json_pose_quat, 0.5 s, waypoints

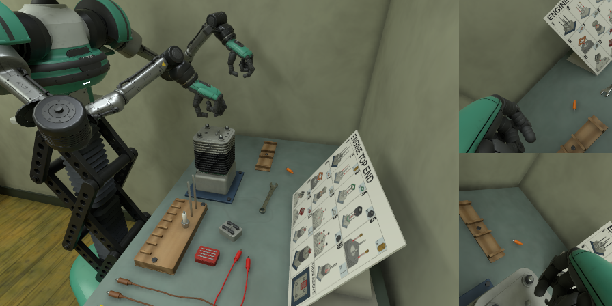R 459 81 255, 1 1 -100, 91 41 1, 7, tips 16 31 107, 18 63 109, 7 44 67, -10 41 58, -22 41 53. L 503 304 335, 0 0 -100, -98 18 0, 10, tips 18 -29 106, 18 -64 108, 7 -44 74, -10 -40 66, -21 -39 59. Base. Camera 747 -676 582, -25 83 -49, 96 28 -1
{"right": {"position": [0.459, 0.081, 0.255], "rotation": [0.002, 0.542, 0.840, 0.006], "gripper": 0.007, "thumb": [0.016, 0.031, 0.107], "index": [0.018, 0.063, 0.109], "middle": [0.007, 0.044, 0.067], "ring": [-0.010, 0.041, 0.058], "little": [-0.022, 0.041, 0.053]}, "left": {"position": [0.503, 0.304, 0.335], "rotation": [0.000, 0.639, -0.769, -0.003], "gripper": 0.010, "thumb": [0.018, -0.029, 0.106], "index": [0.018, -0.064, 0.108], "middle": [0.007, -0.044, 0.074], "ring": [-0.010, -0.040, 0.066], "little": [-0.021, -0.039, 0.059]}, "base": [0.000, 0.000, 0.000]}

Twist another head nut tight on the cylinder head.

{"right": {"position": [0.509, 0.035, 0.253], "rotation": [0.001, 0.376, 0.927, 0.003], "thumb": [0.018, 0.031, 0.107], "index": [0.017, 0.063, 0.108], "middle": [0.006, 0.043, 0.074], "ring": [-0.010, 0.040, 0.066], "little": [-0.021, 0.040, 0.058]}, "left": {"index": [0.017, -0.064, 0.108], "middle": [0.006, -0.044, 0.074]}}
